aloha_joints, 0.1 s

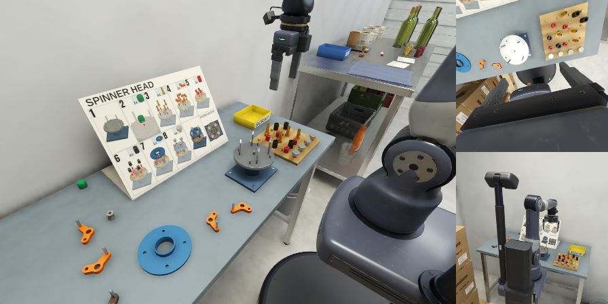R joints 10 8 91 0 81 -10, 402 -62 1106, 0 0 -100, 0 -100 0, 110. Torso joints 492. Base. Camera 167 533 1314, 46 -66 -60, -81 -59 3
[0.182, 0.138, 1.591, 0.000, 1.413, -0.182, 1.00, 0.492, 0.000, 0.000, 0.000]

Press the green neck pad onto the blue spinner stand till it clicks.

[0.183, 0.137, 1.591, 0.000, 1.413, -0.183, 1.00, 0.492, 0.033, 0.042, -0.028]
